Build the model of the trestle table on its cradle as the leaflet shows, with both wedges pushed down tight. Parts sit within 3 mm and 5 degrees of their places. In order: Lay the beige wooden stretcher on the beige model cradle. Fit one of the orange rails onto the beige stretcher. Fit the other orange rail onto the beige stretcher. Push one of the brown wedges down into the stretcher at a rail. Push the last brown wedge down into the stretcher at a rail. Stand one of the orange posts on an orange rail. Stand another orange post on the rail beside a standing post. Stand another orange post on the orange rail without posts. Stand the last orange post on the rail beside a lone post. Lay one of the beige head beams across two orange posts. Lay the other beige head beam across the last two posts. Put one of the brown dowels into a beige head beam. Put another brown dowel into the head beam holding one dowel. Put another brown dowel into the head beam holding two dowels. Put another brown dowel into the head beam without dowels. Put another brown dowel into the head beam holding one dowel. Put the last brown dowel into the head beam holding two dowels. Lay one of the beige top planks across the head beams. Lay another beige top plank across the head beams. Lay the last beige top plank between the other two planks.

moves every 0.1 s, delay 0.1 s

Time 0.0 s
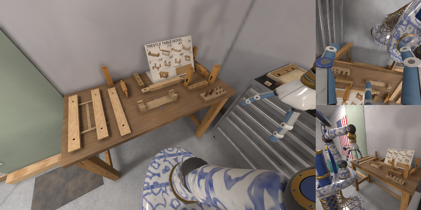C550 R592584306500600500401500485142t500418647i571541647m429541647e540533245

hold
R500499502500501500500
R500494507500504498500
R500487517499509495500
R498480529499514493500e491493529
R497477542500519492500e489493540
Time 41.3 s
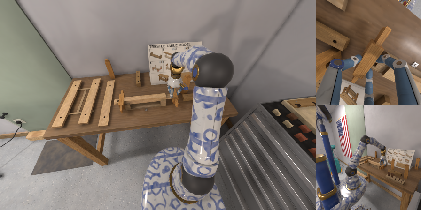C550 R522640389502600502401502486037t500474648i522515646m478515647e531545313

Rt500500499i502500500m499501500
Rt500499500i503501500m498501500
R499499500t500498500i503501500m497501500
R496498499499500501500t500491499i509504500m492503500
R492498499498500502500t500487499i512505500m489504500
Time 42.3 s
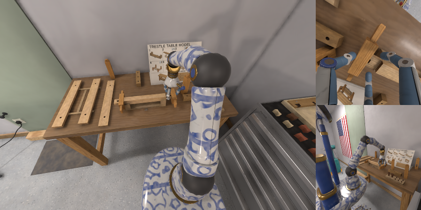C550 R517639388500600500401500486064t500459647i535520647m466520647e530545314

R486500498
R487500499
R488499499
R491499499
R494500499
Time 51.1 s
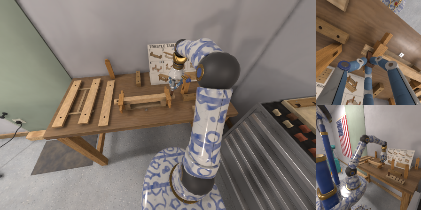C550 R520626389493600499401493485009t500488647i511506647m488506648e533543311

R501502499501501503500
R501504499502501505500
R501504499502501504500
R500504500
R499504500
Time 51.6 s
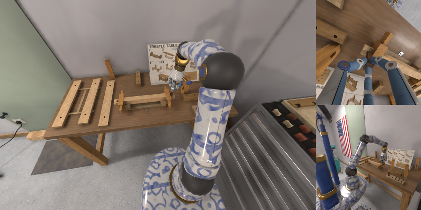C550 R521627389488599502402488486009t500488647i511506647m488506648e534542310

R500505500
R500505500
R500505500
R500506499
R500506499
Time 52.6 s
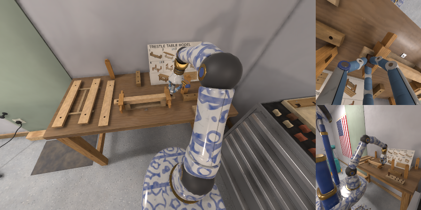C550 R520633388488599502402488486009t500488647i511506647m488506648e535543311

R500504500
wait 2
Rt500501500i499500500m501500499
Rt500501500
Rt500499500i500500499m500500499
Rt500499500i500500499m499500500
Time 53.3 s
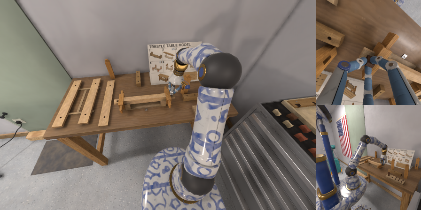C550 R520635388488599502402488486011t500488647i513506648m487506648e535544312

Rt500498500i501501500m499501500
Rt500497500i502501500m498501500
Rt500494500i505503500m495504500
Ri504503499m495504499
Rm497503499
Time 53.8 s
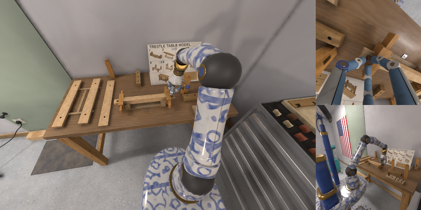C550 R520635388488599502402488486017t500484647i515508647m485508648e535544312

Rm499501499
Rt500499499
Rm501500500
R500498500
R500491500
R497486500500500499500
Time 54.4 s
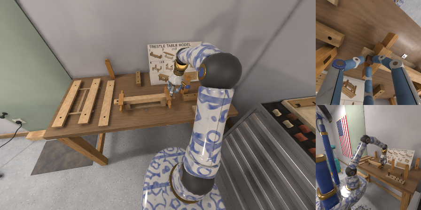C550 R520634388488599502402488486024t500480646i518510646m482510647e535544312

R486490498499500493500
R478497497498500488500
R484503498
R495506499499500497500
R501504500
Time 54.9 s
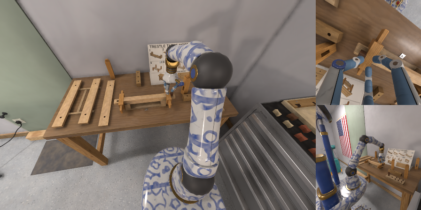C550 R514631388499600500401499487024t500480646i518510646m483510647e529543312

R499501500500500500500
hold
R500500500
hold
R500502500
R500503500
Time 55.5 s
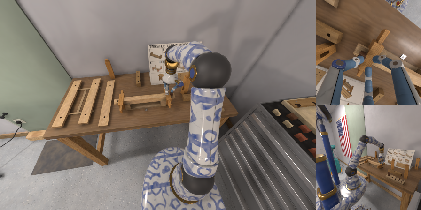C550 R514632388500600500401500487024t500480646i518510646m483510647e529544312

R500503500
hold
hold
R501498500t500499500i501501500m499500500
R504491499t500495500i504503500m496502500
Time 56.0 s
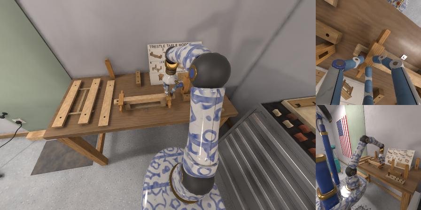C550 R514633388500600500401500487024t500480646i518510646m483510647e529544313

R510483496
R526481490
R542484484m498501500
R550490480
R551497480
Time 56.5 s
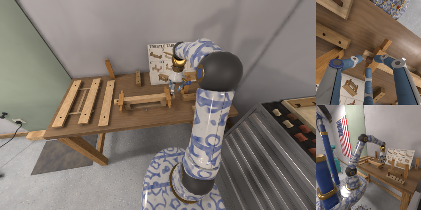C550 R525626384499600500401499487033t500475646i521513647m479512647e532540306

R546505482499499500500
R542511484
R538514486
R533516487
R529516488
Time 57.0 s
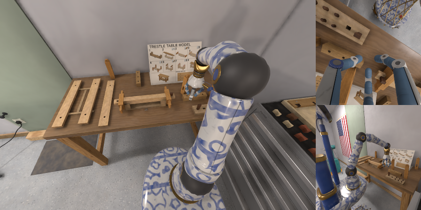C550 R550629374499600500401499486034t500475646i522513647m478513647e539537299

R527516489
R523514491500499499500
R517511493
R509506496
hold
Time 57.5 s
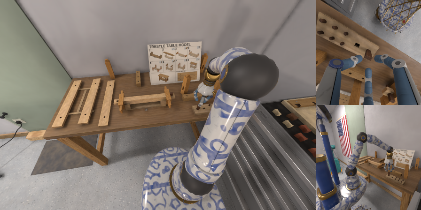C550 R563637369499600500401499485034t500475646i522513647m478513647e543538299

hold
hold
R500505501
R500511501500501500500
R500512501
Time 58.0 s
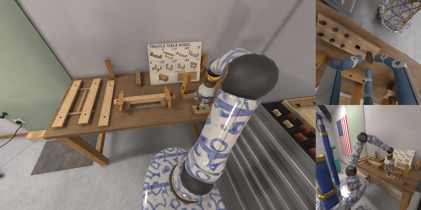C550 R564640369500600499401500485034t500475646i522513647m478513647e543538300

R499510500
R499506500
hold
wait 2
Rt500510501i494496501m506496501
hold
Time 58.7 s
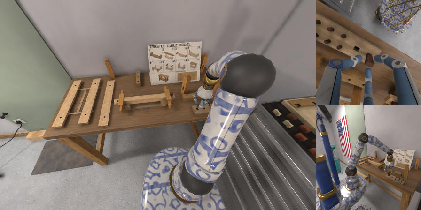C550 R564643369500600499401500486034t500475646i522513647m478513647e544539302

Rt500511500i493496501m507496500
Ri492496499m508496499
hold
hold
Rt500501500i495497499m505497499
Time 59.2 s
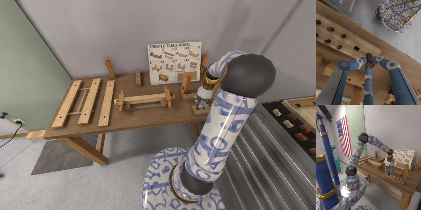C550 R564643369500600499401500486012t500487647i513507647m487507648e544539302

Rt500502499i493496497m507496497
Rt500503499i491495497m509496496
Rt500504498i490495495m511496494
Rt500505498i488496494m512496494
Rt500506498m512497494
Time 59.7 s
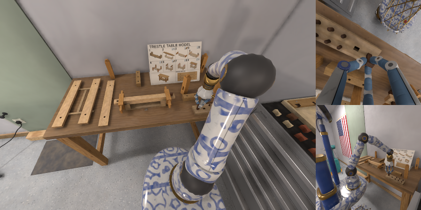C550 R564643369500600499401500486009t500487647i512505648m488506647e544539302

R500499500
R500492500
R499484500
R490479501
R478478501
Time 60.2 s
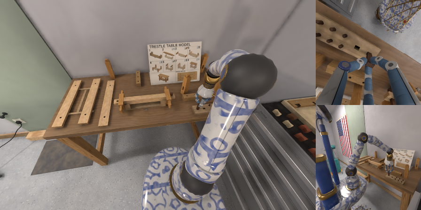C550 R564640369500600500401500486009t500488647i512506648m489506647e543539300

R462476502
R451473503500500499500
R446471503
R445470503
R445471503
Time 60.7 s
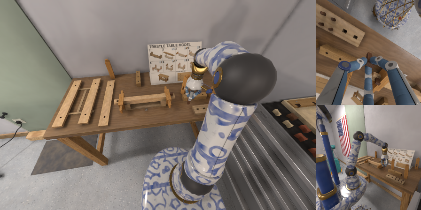C550 R542626370501600500401501486009t500488647i512506648m489506647e535535294

R444472503500500500500
R445475503
R447479503
R449484503500500500500
R451488503
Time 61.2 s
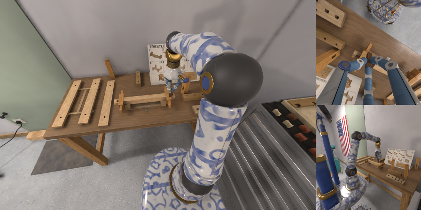C550 R512611371502600500401502486009t500488647i512506648m489506647e529535293

R453493503500500500500
R455496503
R457498502500500500500
R459500502
R462503502
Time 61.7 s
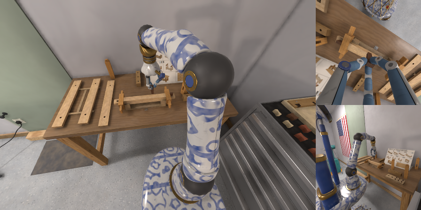C550 R486607372504600500401504486009t500488647i512506648m489506647e521538301

R464505502500500500500
R466505502
R468506502501500500500
R470507501
R470508501
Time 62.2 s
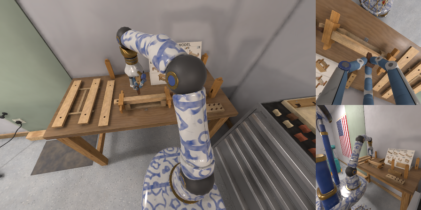C550 R466609373505600500401504486009t500488647i512506648m489506647e512544309

R471508502500500500500
R471508502
R471508501
R471508501501500500500
R471508501
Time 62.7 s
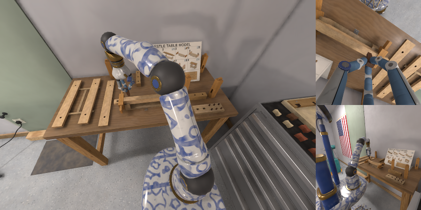C550 R450614374505600500401505486009t500488647i512506648m489506647e502551315

R470509501
R471509502
R472509502
R477511501500500500500
R483513501
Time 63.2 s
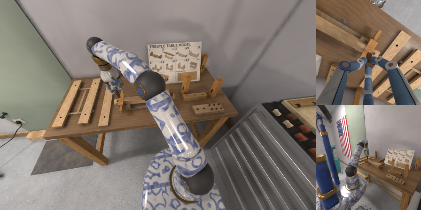C550 R433619375505600500401505486009t500488647i512506648m489506647e490563320

R492515501501500500500
R499514501
R501507500
hold
hold
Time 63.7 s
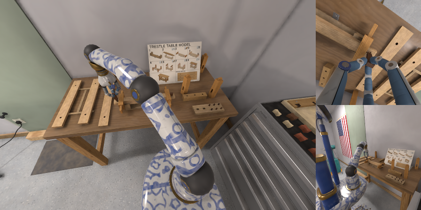C550 R429626375506600501401506486009t500488647i512506648m489506647e486567321

R501500500
R502502500499501501500
R504503500499501502500
R504503501499502502500
R502503500499501502500
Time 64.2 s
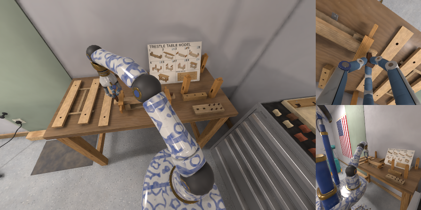C550 R430627375504600500401504487009t500488647i512506648m489506647e488566321

R500504500
R501504500
R501505500
R500505500
R500505500
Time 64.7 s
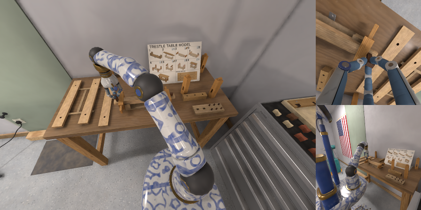C550 R430629375503600499401503488009t500488647i512506648m489506647e489565321

R501505500
R501505500
R501505500
R501505500
R501505500
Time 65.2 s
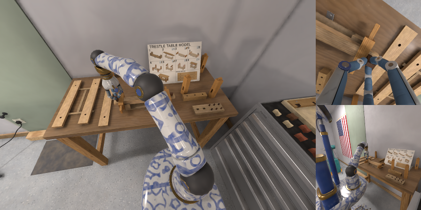C550 R431632375503600499401503488009t500488647i512506648m489506647e489565322

R500505500
R500505500
R501503500
R501501500
hold
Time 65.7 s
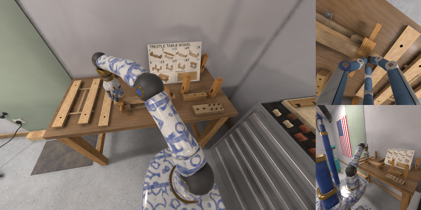C550 R431635375503600499401503488009t500488647i512506648m489506647e490565322

hold
Rt500500499i499500500m501500500
Rt500500499i499500500m501500500
Rt500499500i501500500m499500500
Rt500499500i501500499m499501499
Rt500498500i501501499m499501499
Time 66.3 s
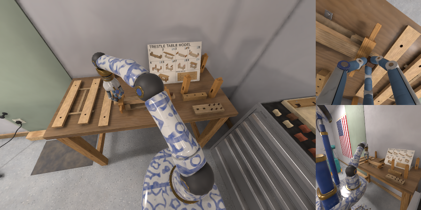C550 R431635375503600499401503488012t500487647i513507648m487507648e490565322

Rt500497500i502502499m498501499
Rt500493500i505504500m495503500
Ri504503500m496503500
hold
Rt500499500m499501500
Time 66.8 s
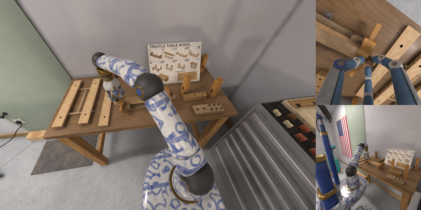C550 R431635375503600499401503488023t500480647i518510647m483510647e490565322

Ri500500499
hold
R500496500
R500489500
R495486499500500501500
R484492498501500502500
R480500497501500503500
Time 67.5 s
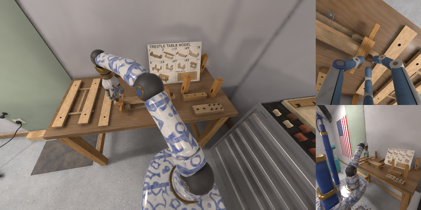C550 R430631375502600499401502488024t500480647i518510646m482510647e489565322

R489505498
R498506500
hold
hold
hold
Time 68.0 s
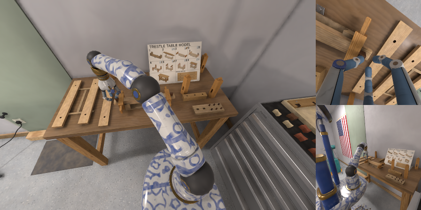C550 R425633374500600500401499488024t500480647i518510646m482510647e487568322

hold
R500500500
R500501499
R500503499
R500503500
hold
R500501500
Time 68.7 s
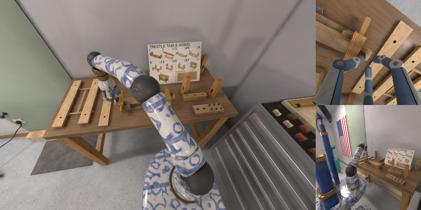C550 R425633374499600500401499488024t500480647i518510646m482510647e487567322

hold
hold
R504492501500501500500t500495500i504503501m496502500
R511484503500503500500t500487499i509505500m491505499
R528483507500508500500t500484500i513508500m487507500
R545487512500512500500t500484500i514508500m485508500
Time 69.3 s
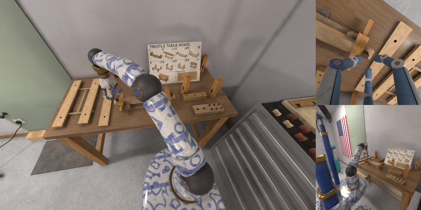C550 R428629375499600500400499491038t500471646i523513647m477513647e488566321

R556488516500515500500
R560488518499517500500
R561487518499517500500t500499500
R562487517500517499500
R562487517500517499500i501501500
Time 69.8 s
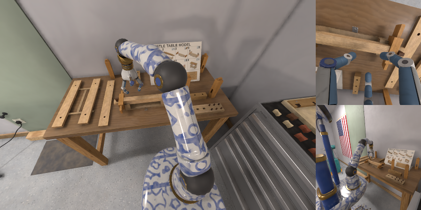C550 R460623385499600500402499522065t500459647i535520647m464520647e506553319

R561488517499517499500
R561488518499518499500
R561488518500517499500
R561487517500517500500
R561487517500517500500
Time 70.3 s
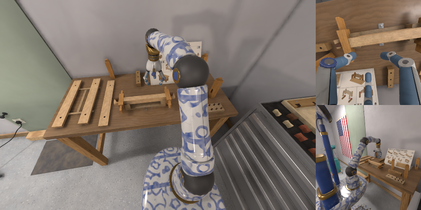C550 R494616395499600500415500553066t500459647i535521647m464520647e519548318

R561488517500517499500
R561489518500517499500
R561488518500517499500
R561489517500517499500
R556492516500516499500
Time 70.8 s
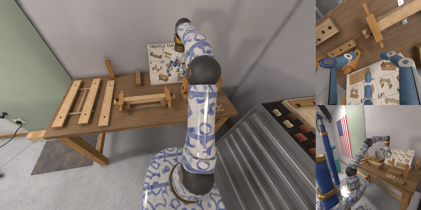C550 R528609405499600500437500578066t500459647i535521647m464520647e530552323

R550497514500514499500
R532507509500509499500
R514515505501504500500
R504511502501502500500
hold
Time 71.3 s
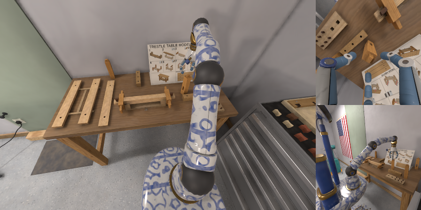C550 R547611410499600500452500588066t500459647i535521647m464520647e538560330

hold
hold
hold
R500511500
R500522500
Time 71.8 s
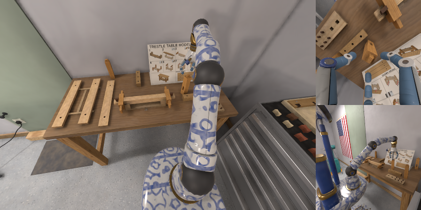C550 R547612410500600500453500588066t500459647i535521647m464520647e538560330

R500528500
R500530500
R500527500
R500520499
R500511499
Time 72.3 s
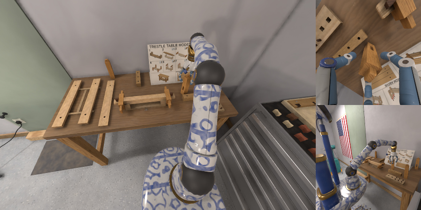C550 R547627410500600500453500588066t500459647i535521647m464520647e538559329

hold
hold
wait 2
Rt500510500i491495500m510495500
Rt500512502i491495501m509495501
Rt500512501i491495500m509495500
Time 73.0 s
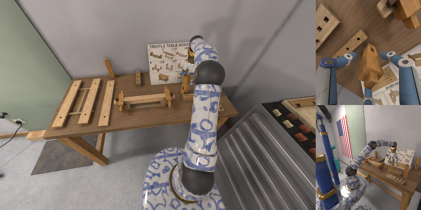C550 R547629410500600500453500588062t500461647i534520647m466519647e538559329

Rt500514499i491494499m510495499
Ri492495499m508496499
Ri493496499
Rt500503500i490495499m509496499
Rt500505499i489496498m511495498
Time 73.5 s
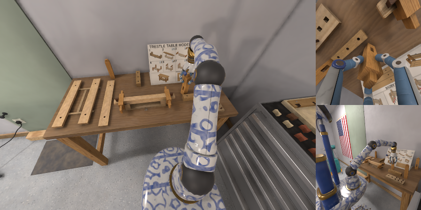C550 R547629410500600500453500588034t500479647i524513648m476513648e538559329

R500500500t500507499i487495497m512495497
Rt500508498i484495495m515495495
Rt500509497i484495494m516495494
Rt500509496i483496494
R500498500
R499489500
R498476500
R495462499500502500500
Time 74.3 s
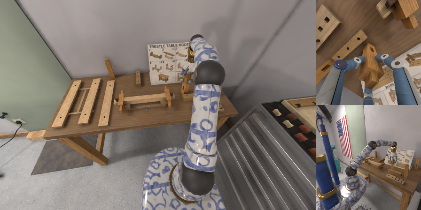C550 R547627410500600500453500588032t500482647i523514649m476514648e538559329

R491453496500506500500
R486458486500515500500
R483468477500523501500
R483477472500526501500
R483483472500527500500
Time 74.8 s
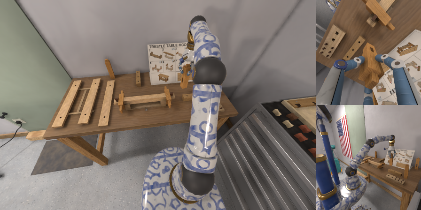C550 R541606404499600501473499596032t500482647i523514649m476514648e535552323

R482486472499527500500
R481488472499526501500
R481491471499527501500
R478494470499527501500
R476497470500526500500
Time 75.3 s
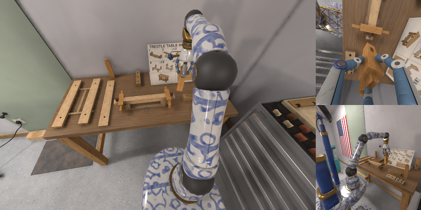C550 R530599388499600501524499597032t500482647i523514649m476514648e529541307

R474500470500526500500
R472503469499527501500
R470506469499527501500
R468509468499527500500
R466511467499527500500
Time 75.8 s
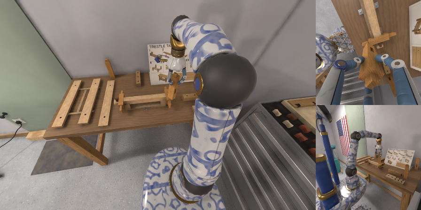C550 R515600371499600501569500572032t500482647i523514649m476514648e526534290

R466512467499526501500
R468514468499526501500
R478519473499526500500
R492523479500524500500
R509522491500516501500
